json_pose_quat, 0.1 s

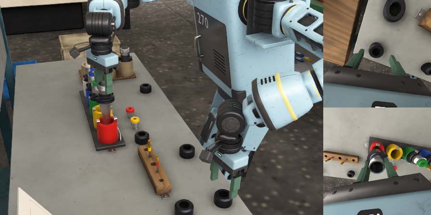R 490 90 206, 1 0 -100, 39 -92 0, 40. L 250 486 62, 1 0 -100, 20 -98 0, 72. Base. Camera 650 1184 727, -27 -84 -48, -95 31 0
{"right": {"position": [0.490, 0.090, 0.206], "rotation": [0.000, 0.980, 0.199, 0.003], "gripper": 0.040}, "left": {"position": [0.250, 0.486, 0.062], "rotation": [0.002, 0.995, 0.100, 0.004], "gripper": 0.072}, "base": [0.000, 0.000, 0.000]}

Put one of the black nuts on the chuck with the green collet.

{"right": {"position": [0.490, 0.090, 0.188], "gripper": 0.031}, "left": {"position": [0.247, 0.486, 0.047], "rotation": [0.002, 0.991, 0.130, 0.004]}}
